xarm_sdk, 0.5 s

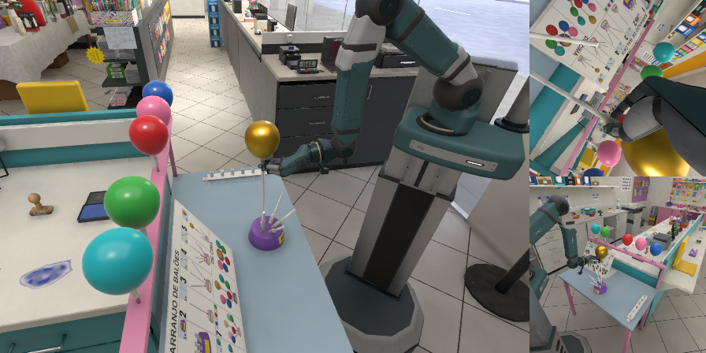R 379 -404 183, 6 -96 -27, 100 6 1, 3, tips 15 32 124, 16 57 126, 7 44 68. Base. Camera 978 -18 673, -67 -43 -60, -55 83 3
arm.set_servo_cartesian([379.2, -403.5, 182.6, 177.4, 74.3, 91.0])
arm.set_gripper_position(30)
arm.move_thumb(15.4, 32.1, 124.4)
arm.move_index(16.2, 56.9, 125.8)
arm.move_middle(6.7, 44.1, 68.0)
base.move(0.0, 0.0, 0.0)

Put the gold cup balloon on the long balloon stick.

arm.set_servo_cartesian([379.2, -403.5, 182.7, 177.2, 74.3, 91.1])
arm.set_gripper_position(152)
arm.move_thumb(15.3, 24.7, 124.6)
arm.move_index(15.2, 67.8, 125.9)
arm.move_middle(6.7, 44.1, 70.0)
